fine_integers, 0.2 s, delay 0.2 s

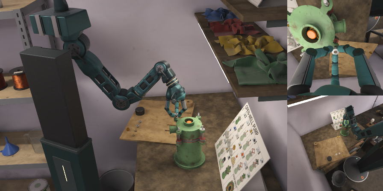R 230 -422 248, 1 0 -100, 19 98 0, 16, tips 0 -15 152, 14 8 152, -15 9 152. Base. Camera -928 -946 1041, 75 46 -47, 48 -87 -8
22954,-42224,24781,2958,31160,-18,1603,0,-1527,15168,1420,820,15150,-1497,864,15157,0,0,0

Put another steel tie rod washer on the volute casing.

23015,-42220,23797,2956,31156,-25,128,0,-935,14887,429,425,14643,-486,316,14635,-2,0,1
